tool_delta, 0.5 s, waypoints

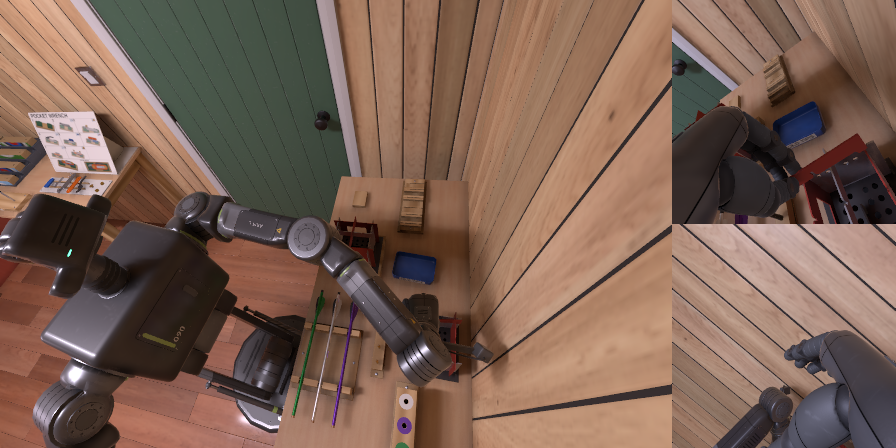R -217 530 -73, 49 -11 87, 84 -19 -50, 96, tips 15 -12 123, 21 106 124, 4 106 125, -13 107 122, -28 104 102. L 85 782 224, 5 99 9, -12 10 -99, 0, tips 14 -40 124, 23 -53 125, 6 -53 125, -10 -43 56, -22 -41 51. Base. Camera 981, -15 82 55, 98 17 0

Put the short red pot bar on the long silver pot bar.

R500500500500500500500 L501524515500501499500t501492497i499505498m500504498r500500501l501501501 B500500500
